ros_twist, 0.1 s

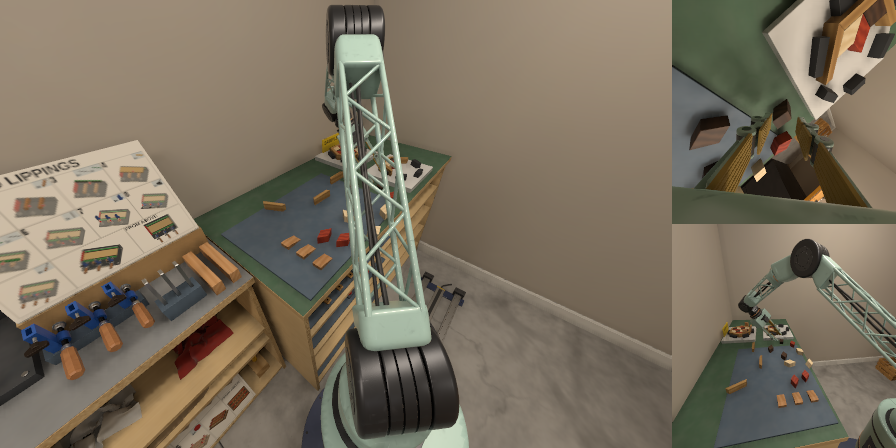R 475 -723 82, -60 -14 -78, -55 -64 54, 49. Base. Head -52 41. Camera 32 144 601, 47 -59 -66, -79 -62 0

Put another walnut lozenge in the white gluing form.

twist: {linear: {x: 0.028, y: 0.017, z: -0.005}, angular: {x: 0.28, y: 0.48, z: 0.43}}
gripper: {position: 0.050}
cmd_vel: {linear: {x: 0.000, y: 0.000}, angular: {z: 0.00}}
head: {pan: 0.00, tilt: 0.00}
